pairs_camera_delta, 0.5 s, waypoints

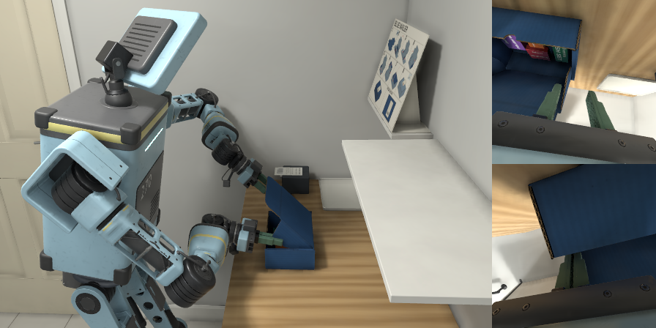R 100 234 1363, 98 18 -5, 12 -44 89, 2. L 87 91 1550, 76 64 12, 21 -42 88, 43. Base. Camera 865, -4 -91 -41

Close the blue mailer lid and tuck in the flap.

R: position x=+0 y=+0 z=+0 rotation rx=+0.2 ry=+0.0 rz=-0.2 grip=-2 | L: position x=+7 y=-35 z=+16 rotation rx=+7.6 ry=+15.6 rz=+14.6 grip=+20 | base forward=+0 left=+0 turn_left=+0.0
